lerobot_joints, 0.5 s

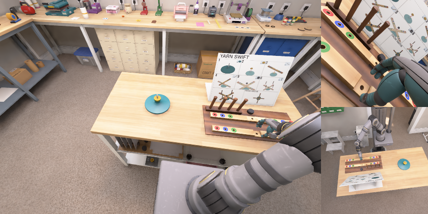R joints 51 24 -6 108 56 39 -97, 385 -311 57, 0 0 -100, 100 -1 0, 45, tips 13 11 104, 20 68 105, 5 68 105. Torso joints 518. Base. Head 8 52. Camera 14 168 644, 61 9 -79, 14 -99 0
{"j1.pos": 50.7, "j2.pos": 23.5, "j3.pos": -5.8, "j4.pos": 108.3, "j5.pos": 56.3, "j6.pos": 39.4, "j7.pos": -97.4, "grip.pos": 55, "thumb_x.pos": 12.8, "thumb_y.pos": 10.8, "thumb_z.pos": 104.4, "index_x.pos": 20.2, "index_y.pos": 68.0, "index_z.pos": 105.3, "middle_x.pos": 5.4, "middle_y.pos": 68.2, "middle_z.pos": 105.4, "t1.pos": 518.5, "forward.pos": 0.0, "left.pos": 0.0, "turn_left.pos": 0.0, "pan.pos": 8.0, "tilt.pos": 52.0}

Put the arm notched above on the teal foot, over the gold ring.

{"j1.pos": 52.8, "j2.pos": 28.9, "j3.pos": -3.3, "j4.pos": 108.3, "j5.pos": 61.4, "j6.pos": 36.5, "j7.pos": -104.9, "grip.pos": 43, "thumb_x.pos": 12.8, "thumb_y.pos": 15.9, "thumb_z.pos": 104.4, "index_x.pos": 20.2, "index_y.pos": 63.1, "index_z.pos": 105.3, "middle_x.pos": 5.4, "middle_y.pos": 63.2, "middle_z.pos": 105.4, "t1.pos": 518.5, "forward.pos": 0.0, "left.pos": 0.0, "turn_left.pos": 0.0, "pan.pos": 8.0, "tilt.pos": 52.0}
